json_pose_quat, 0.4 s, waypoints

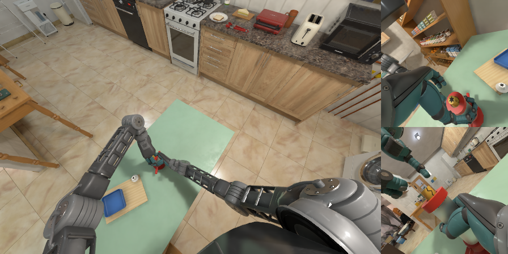R 479 112 919, 19 96 -20, 98 -19 0, 0, tips 16 41 121, 21 61 122, 6 50 123, -12 60 120. L 475 71 1042, 0 -1 -100, 100 -6 0, 71, tips 15 -4 125, 23 -90 126, 6 -90 125, -10 -41 66. Base. Camera 214 -32 1740, 38 -23 -90, -51 -86 0
{"right": {"position": [0.479, 0.112, 0.919], "rotation": [0.402, -0.599, -0.492, -0.487], "gripper": 0.000, "thumb": [0.016, 0.041, 0.121], "index": [0.021, 0.061, 0.122], "middle": [0.006, 0.050, 0.123], "ring": [-0.012, 0.060, 0.120]}, "left": {"position": [0.475, 0.071, 1.042], "rotation": [0.004, 0.726, 0.687, -0.005], "gripper": 0.071, "thumb": [0.015, -0.004, 0.125], "index": [0.023, -0.090, 0.126], "middle": [0.006, -0.090, 0.125], "ring": [-0.010, -0.041, 0.066]}, "base": [0.000, 0.000, 0.000]}

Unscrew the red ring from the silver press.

{"right": {"position": [0.480, 0.112, 0.919], "rotation": [0.402, -0.599, -0.493, -0.487], "thumb": [0.019, 0.067, 0.109], "index": [0.021, 0.052, 0.120], "middle": [0.005, 0.043, 0.120], "ring": [-0.012, 0.056, 0.119]}, "left": {"position": [0.475, 0.072, 1.028], "gripper": 0.072, "thumb": [0.015, -0.004, 0.124], "index": [0.024, -0.090, 0.126], "middle": [0.006, -0.091, 0.125]}}
